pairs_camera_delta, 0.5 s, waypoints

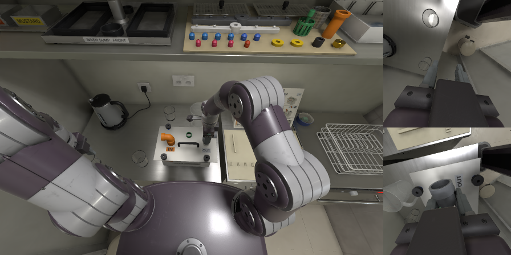R 79 48 766, 1 56 83, -5 83 -56, 44. L -393 122 571, 0 55 84, 13 83 -54, 44. Base. Camera 904, 0 -55 -83

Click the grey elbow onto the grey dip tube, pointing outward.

R: position x=+0 y=+7 z=+11 rotation rx=+0.5 ry=-0.6 rz=+0.4 grip=-10 | L: position x=+0 y=+0 z=+0 rotation rx=-0.6 ry=+0.0 rz=-0.2 | base forward=+0 left=+0 turn_left=+0.0
